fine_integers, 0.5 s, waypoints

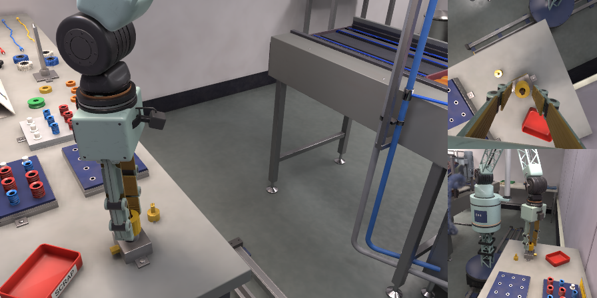R 614 533 85, 0 0 -100, -83 55 0, 60. Camera 37 687 601, 71 -45 -54, -54 -84 1
61391,53293,8537,14840,-27650,7,5974

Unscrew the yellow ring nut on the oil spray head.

61381,53282,8553,14845,-27660,2,955
